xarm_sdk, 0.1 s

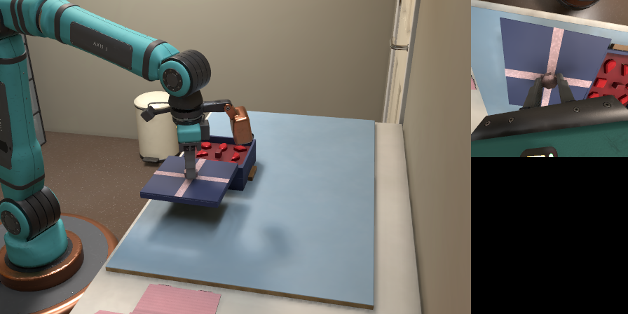R 651 -95 117, -1 0 -100, -48 88 0, 29. Base. Camera 1129 -1039 695, -32 83 -46, 93 36 -1
arm.set_servo_cartesian([651.5, -94.9, 117.0, 179.9, -0.3, -151.3])
arm.set_gripper_position(225)
base.move(0.0, 0.0, 0.0)

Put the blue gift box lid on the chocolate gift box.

arm.set_servo_cartesian([649.8, -58.4, 121.3, 179.8, -0.3, -150.8])
arm.set_gripper_position(187)
base.move(0.1, -0.2, 0.0)
